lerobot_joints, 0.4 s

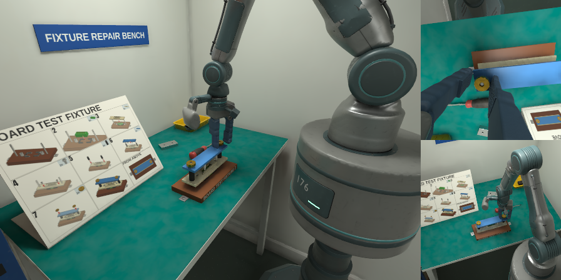R joints 45 34 128 0 18 29, 327 -298 109, 1 0 -100, 96 27 0, 38. Torso joints 258. Base. Camera 589 408 483, -29 -85 -43, -95 32 0
{"j1.pos": 45.3, "j2.pos": 33.5, "j3.pos": 127.5, "j4.pos": 0.5, "j5.pos": 18.5, "j6.pos": 28.8, "grip.pos": 42, "t1.pos": 257.6, "forward.pos": 0.0, "left.pos": 0.0, "turn_left.pos": 0.0}

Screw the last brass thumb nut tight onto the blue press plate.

{"j1.pos": 45.9, "j2.pos": 32.7, "j3.pos": 129.9, "j4.pos": 1.6, "j5.pos": 17.2, "j6.pos": -27.0, "grip.pos": 42, "t1.pos": 257.6, "forward.pos": 0.0, "left.pos": -0.1, "turn_left.pos": 0.0}
